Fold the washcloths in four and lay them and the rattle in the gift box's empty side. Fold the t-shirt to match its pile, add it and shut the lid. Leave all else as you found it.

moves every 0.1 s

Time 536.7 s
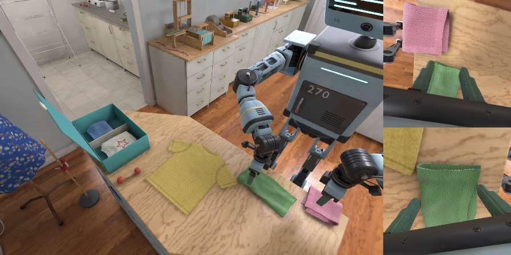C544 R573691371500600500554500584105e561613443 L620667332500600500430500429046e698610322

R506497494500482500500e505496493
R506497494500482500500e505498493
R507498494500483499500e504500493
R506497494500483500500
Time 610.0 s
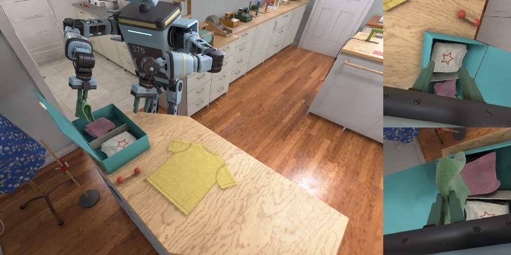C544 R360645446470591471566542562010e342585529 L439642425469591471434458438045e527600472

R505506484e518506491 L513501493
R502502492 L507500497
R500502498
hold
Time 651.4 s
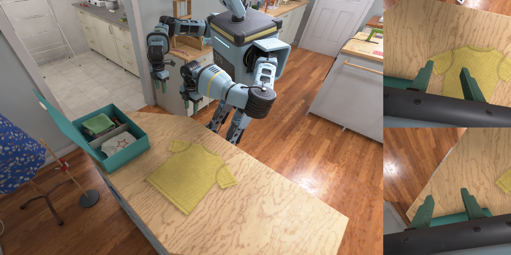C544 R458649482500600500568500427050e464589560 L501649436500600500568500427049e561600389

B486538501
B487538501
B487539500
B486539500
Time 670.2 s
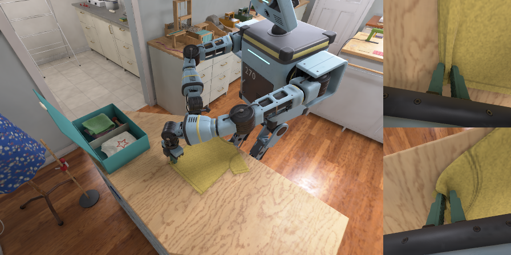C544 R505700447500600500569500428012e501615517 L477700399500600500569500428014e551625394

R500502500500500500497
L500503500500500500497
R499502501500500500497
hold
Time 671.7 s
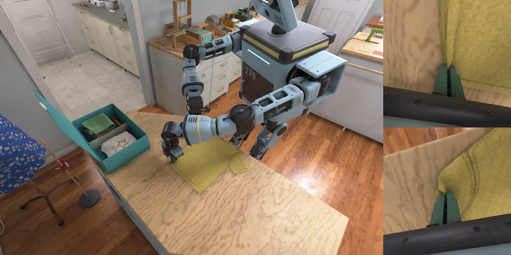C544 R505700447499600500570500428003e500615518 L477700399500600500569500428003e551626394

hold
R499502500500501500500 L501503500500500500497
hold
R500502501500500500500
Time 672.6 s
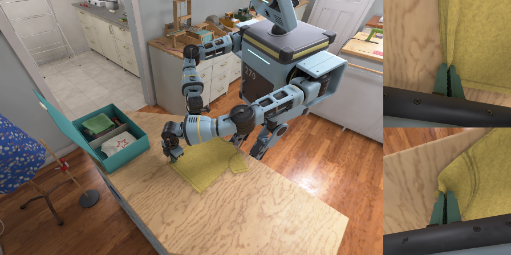C544 R505700447500600500570500428003e500615518 L477700399500600500569501428003e552626393

R501494498 L501500499
R503488496 L501498499
R504484495 L502495498
R505483495 L502494498
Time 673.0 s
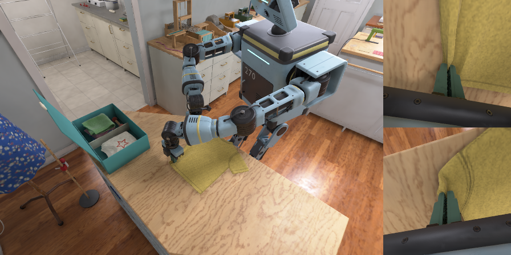C544 R506696446500600500569500428003e500613517 L477699398500600500569500428003e552625391

R504483495 L501494499
R504484495e500488496 L501495500
R505485494 L501495500
R508488491 L502495499
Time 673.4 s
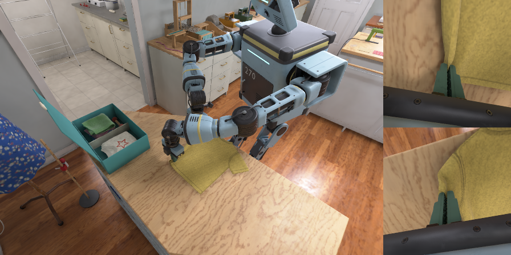C544 R507688443500600500569500428003e500608515 L478696398500600500569500428003e553624389

R511491489 L502495499
R511492488 L502495498
R511492488 L502496498
R511492488 L503497497
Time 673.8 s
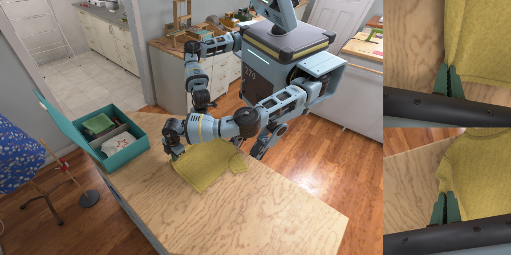C544 R512684438500600500569500428003e502607511 L478694397500600500569500428003e554623386

R511492488 L504496497
R511494488 L503496497e502494493
R511496488 L503496497
R512501488 L503497496
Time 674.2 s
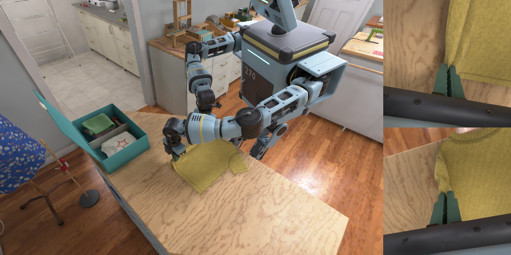C544 R517681433500600500569500428003e504606505 L480692396500600500569500428003e555621383

R512506488 L504498497
R512508489 L504500496
R512507489e507502487 L503502495
R513508488 L504503496
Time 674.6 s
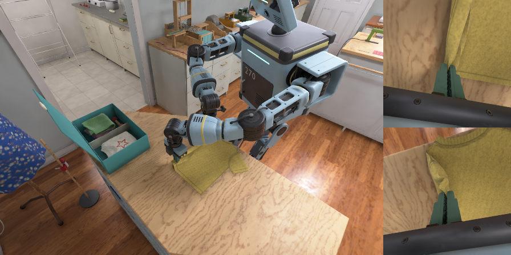C544 R522684427500600500569500428003e507608499 L481692394500600500569500428003e556621380

R512508489 L504503497
R510506491 L503502497
R507504494 L502502498
R504502497
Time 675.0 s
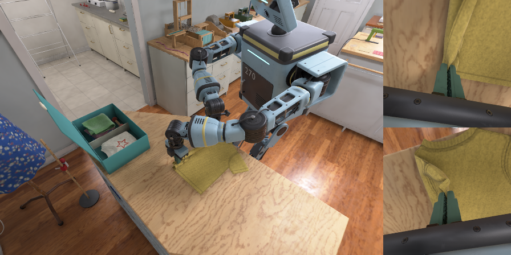C544 R526686424500600500569500428003e510610495 L483693393500600500569500428003e558621379

hold
hold
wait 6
R501502499 L500501499
R502505498 L501502499
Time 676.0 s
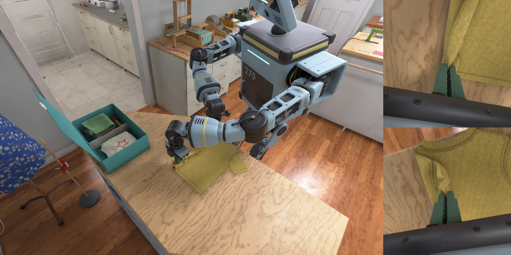C544 R527687423500600500569500428003e510610494 L483693392500600500569500428003e558621379

R504507496 L501504499
R506508495 L501505499
R507509495 L502505499
R506510495 L502505499
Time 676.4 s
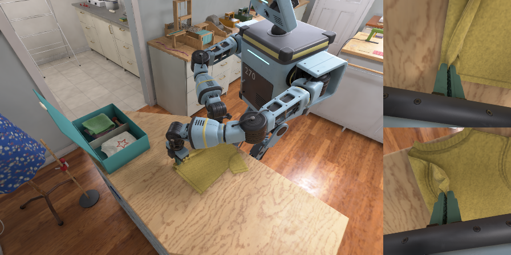C544 R529691421500600500569500428003e512613492 L483695392500600500569500428003e558622379

R504510495 L501505499
R504511497 L500505499
R503512498 L500505500
R503511498 L500505500
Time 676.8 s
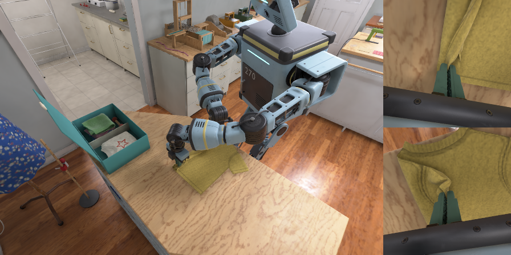C544 R531695420500600500569500428003e514616490 L483697391500600500569500428003e558624379

R502509498 L500504500
R501506499 L500503500
R501503500
hold
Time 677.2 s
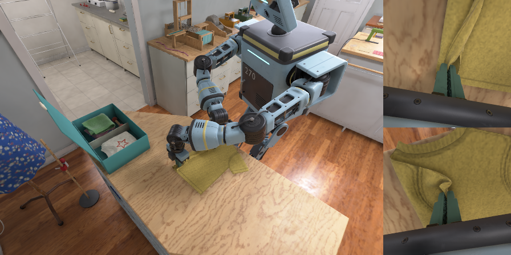C544 R531698419500600500569500428003e515618489 L483698392500600500569500428003e558624379

hold
hold
R503500496500500500538 L505501495500500500540
R507500493 L509501491500500500540
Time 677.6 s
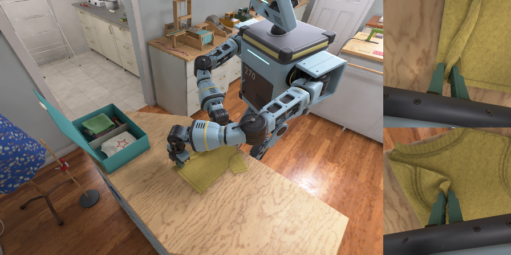C544 R532698418500600500570500428014e516618489 L485699390500600500569500428020e559624378

R509500492e507498491 L510500490500500500537
R508500492 L509500491
L505500495
R501500499
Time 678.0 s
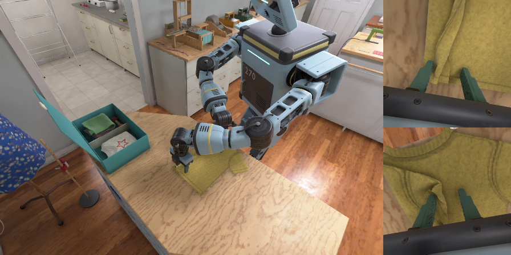C544 R535698415500600500569500428041e518618486 L488699387500600500569500428050e562624374

L500500500
hold
hold
hold
hold
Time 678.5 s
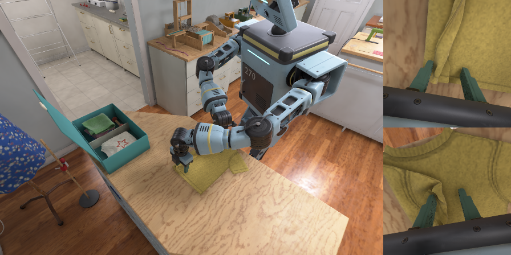C544 R535698415500600500569500428041e518618486 L488699387500600500569500428050e562624374

R501501498499500499500 L501500498
R503501497498500498500 L503500496
R505501495498500498500 L505501495
R506500494497500497500 L507501494
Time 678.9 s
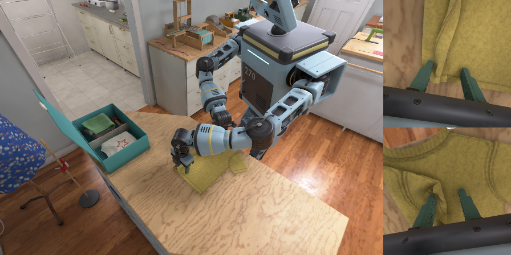C544 R536699414502600498569497428041e518618486 L489699386500600500569500428050e563624372

R507500493 L507501493
R506500494498500498500 L507501492
R507500493498500498500 L507500493
R506500494498500498500 L508500493
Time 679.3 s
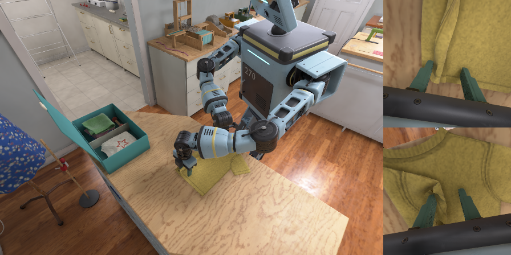C544 R539698411505600494569492428041e519620485 L492699382500600500569500428050e566624369

R506499494498500498500 L508500493
R506500494498500498500 L507500492
R506500494498500498500 L507500492
R506500494 L507501493e505496494
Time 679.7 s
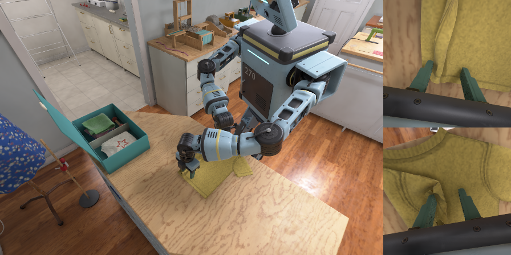C544 R541698408508599492569488429041e520621485 L495699379500600500569500428050e570624365

R505499495499500499500 L506500494
R504499496499500499500 L504499496
R501500498499500499500
hold
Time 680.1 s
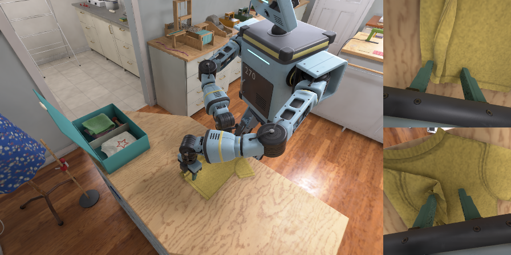C544 R543698407509599490569486429041e521621484 L497699377500600500569500428050e571623364

L500500500
R500501500
R500500500 L500499500
R500494501501500501500 L500494500
R498486502502500502500 L500487500
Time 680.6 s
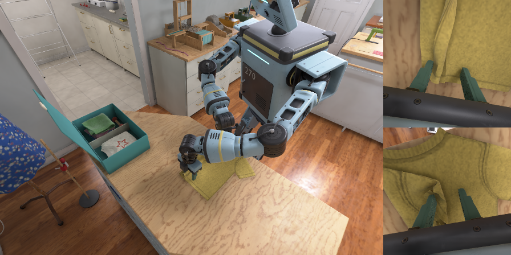C544 R543697407509599491569487429041e521621484 L497698377500600500569500428050e571623363

R497478504502500502500 L500479500
R497474507503500503500e493479501 L501474500
R496474513503500503500e490477505 L506473501
R496475518502500502500 L512474501
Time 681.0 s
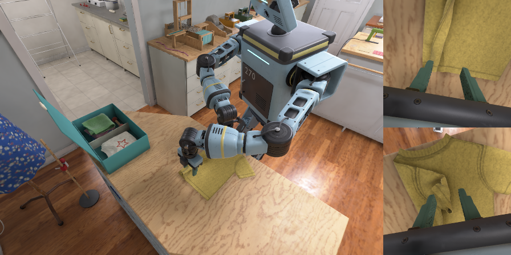C544 R542686410505600494569493428041e518613485 L498687377500600500569500428050e573618360

R496476520502500501500 L514475501
R496477521502500501500 L514476501
R495477521502500502500 L514475500
R495476521502500502500 L514474500
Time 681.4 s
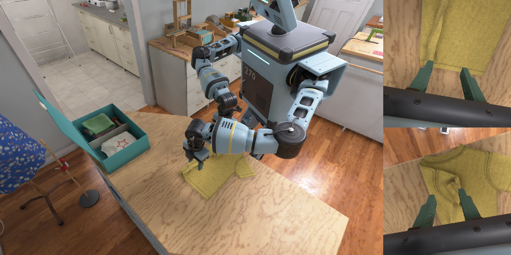C544 R540676420502600497569496428041e512605491 L505676377499600500569500428050e579613354

R496476521502500501500 L515475501e512486490
R496478519502500501500e491481513 L514477501
R496482516502500501500 L511481500
R497487511 L508486500
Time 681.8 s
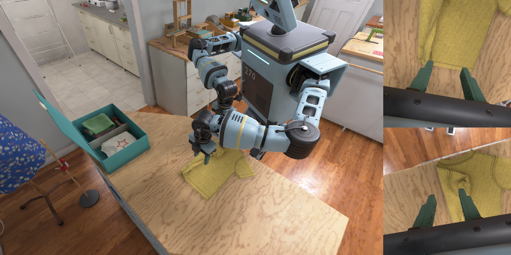C544 R538666428500600499570499428041e508597498 L511666377499600500569500428050e584608350

R499494506501500501500 L504494500
L501498500
hold
hold
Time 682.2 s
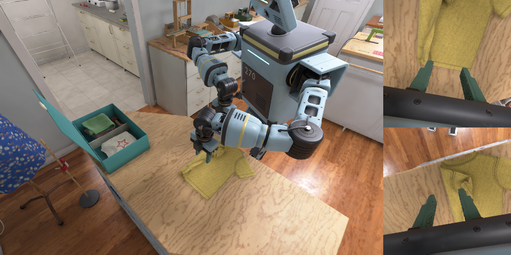C544 R538664430499600500570500428041e507596498 L512664377500600500569500428050e585607350

R496501497 L508501500500499500493
R491502494 L518502500
R487503491 L528503500
R484503488 L536503501
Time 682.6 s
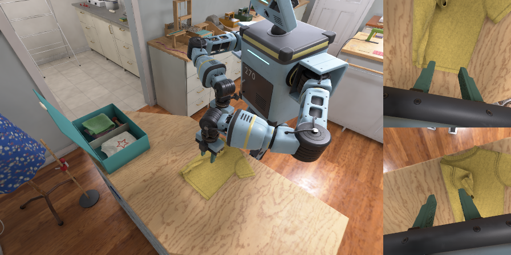C544 R534665427500600500570500428041e507597498 L519665377500600500570500428043e591607347

R483504487 L539503501
R482504488 L539504501
R481504488500499500500 L539504501
R482504487 L539503501501499499500e534496493
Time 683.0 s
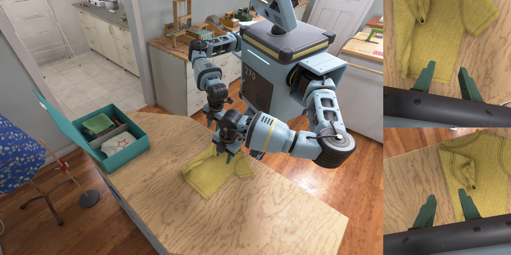C544 R526667422500600500570500429041e509600496 L537667377499600500570500428043e606608342

R483504487 L539503501e534495494
R482504488 L539503500e535496496
R482505488 L539505500
R483502488 L537503501
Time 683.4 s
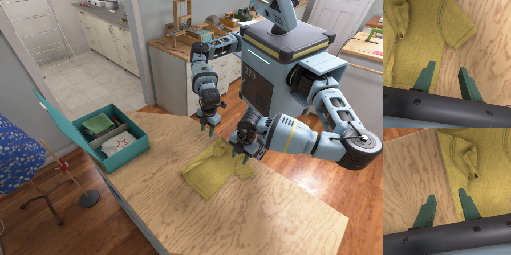C544 R518668416500600500570500429041e512602492 L554668377500600500570500429043e622606339

R486504491 L531504501
R490502493 L522502500500499500500
L511501500
R499500499 L503500500
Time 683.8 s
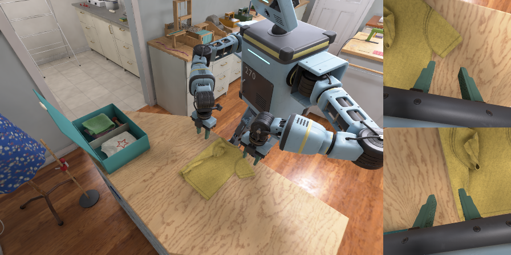C544 R514669414500600500570500429041e513603489 L564669377500600500571500429043e632605340

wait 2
R499500500 L499500500
B500500501
R498500502 L498500501500501500500 B500500502
R498500503 L497500501 B500500504
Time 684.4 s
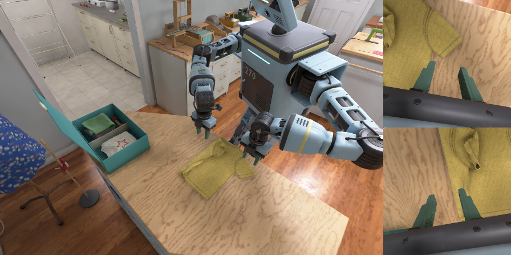C544 R514669414500600500570500429041e513603490 L564669377500600500571500429043e632605340

R498500503500501500500 L496500502500501500500 B500500505
R497500503 L496500502500501500500 B500500506
R496500505500501500500 L495500502500501500500 B500500507
R496500506500502500500 L493500502500502500500 B500500508
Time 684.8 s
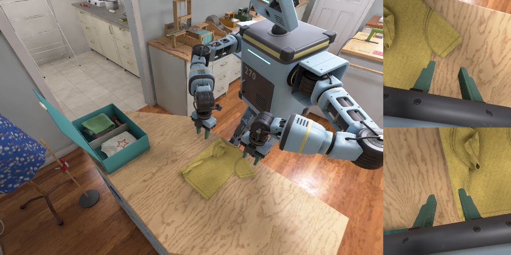C544 R514669413500600500571500429041e512603489 L564669377500600500571500429043e632606340

R496500506500502500500 L492500503500502500500 B500500509
R495500506500502500500 L492500503500502500500 B500501510
R494500507500502500500e494496507 L492500503500502500500 B500501511
R494500508500503500500 L491500503500503500500 B500500512
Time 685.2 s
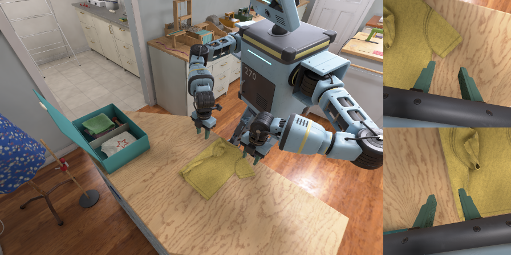C544 R514669413500600500571500429041e509602489 L564669377500600500571500429043e632607340

R493500509500503500500 L490500504500503500500 B500500513
R492499510500503500500 L489499505500503500500 B500500514
R493500510500503500500 L489500505500503500500 B499500515
R492501510500503500500 L488501505500503500500 B499500516
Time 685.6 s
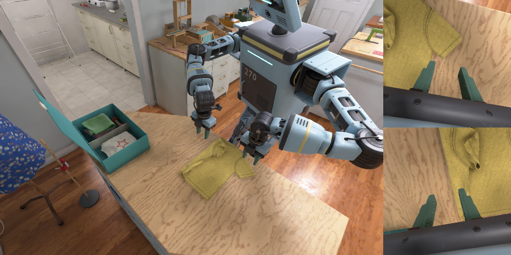C544 R513669414500600500570500429041e506602489 L564669377500600500570500429043e633608341

R492500511500503500500 L487500505500503500500 B500501517
R491500512500503500500 L486500505500503500500 B500501518
R490500512500504500500 L486501505500504500500e484498500 B500500519
R490500513500504500500 L486501505500504500500 B500500519
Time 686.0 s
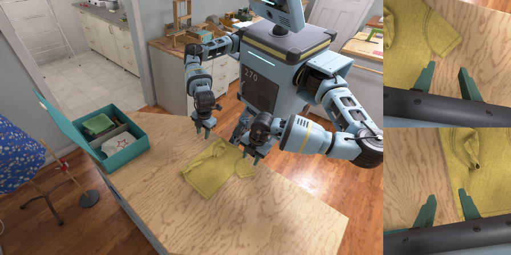C544 R514669413500600500570500429041e502602488 L564670377501600500571500429043e634608343

R490500514500504500500 L485499507500504501500 B500500520
R490501514501504500500 L484500507500504500500 B500500521
R490500513501504500500e492496512 L484500506500504500500 B500500521
R489500514500504500500e491495514 L483500506500504500500 B500501522
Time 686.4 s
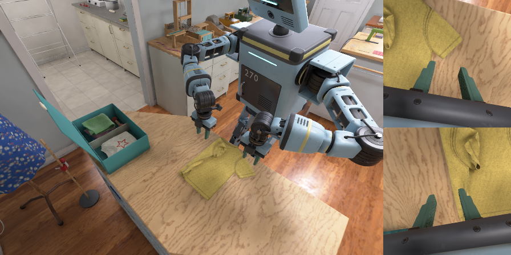C544 R514669414500600500571500429041e498601487 L564669377500600500571500429043e635608345

R489500515500505500500e490497515 L483500507500505500500 B500501523
R489499515500505500500e491498515 L483500507500505500500 B499500523
R488500515500505500500e491499515 L483500507500505500500 B499500523
R488500516500504500500e491498515 L482499507500504501500 B500501523
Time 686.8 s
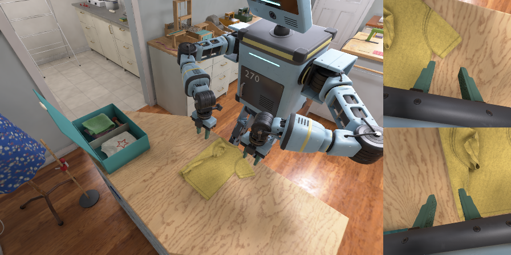C544 R514669413499600500570500429041e494599486 L564669377500600500570500429043e636609347

R488501516500504499500 L482501507500504500500 B500501524
R488500515500505500500 L482501506500505500500 B500500524
R488500516500505500500 L482500508500505500500 B500500524
R488500517500505500500 L482500509500505500500 B500500524
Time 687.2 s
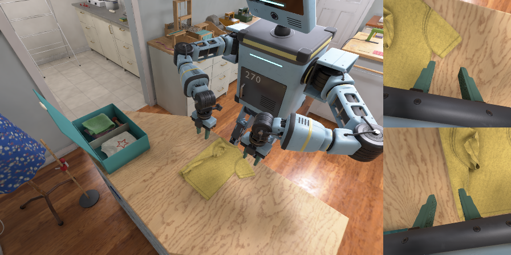C544 R514669413500600500571500429041e490599485 L564669376500600500571500429043e637610350

R488500516501505500500 L482500508500505500500 B500501525
R488500515501505500500 L482500507500505500500 B500501525
R488500515500505500500 L481500506500505500500 B500500525
R488500516500505500500e491496517 L481500507500505501500 B499500524
